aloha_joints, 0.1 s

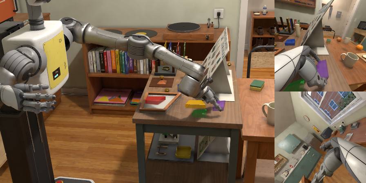R joints -30 32 81 139 -88 61 -103, 297 -467 343, 83 55 -10, 55 -83 -3, 104, tips 9 -10 133, 25 112 135, 7 113 135, -11 113 131. L joints 83 10 -78 31 -144 85 -24, 852 99 39, 66 8 -74, 14 -99 2, 38, tips 12 -13 134, 17 -86 135, 7 -49 68, -11 -46 60. Torso joints 707. Base. Camera 820 -1454 827, -20 88 -42, 98 20 -5
[1.448, 0.171, -1.364, 0.535, -2.509, 1.491, -0.415, 0.37, 0.012, -0.013, 0.134, 0.017, -0.086, 0.135, 0.007, -0.049, 0.068, -0.011, -0.046, 0.060, -0.530, 0.565, 1.407, 2.428, -1.530, 1.072, -1.793, 1.00, 0.009, -0.010, 0.133, 0.025, 0.112, 0.135, 0.007, 0.113, 0.135, -0.011, 0.113, 0.131, 0.707, 0.000, 0.000, 0.000]

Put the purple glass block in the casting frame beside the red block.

[1.463, 0.346, -1.397, 0.906, -2.451, 1.633, -0.315, 0.22, 0.014, -0.042, 0.129, 0.019, -0.057, 0.129, 0.007, -0.049, 0.068, -0.011, -0.046, 0.060, -0.531, 0.564, 1.409, 2.430, -1.529, 1.072, -1.792, 1.00, 0.009, -0.010, 0.133, 0.025, 0.112, 0.135, 0.007, 0.113, 0.135, -0.011, 0.113, 0.131, 0.707, 0.000, 0.000, 0.000]
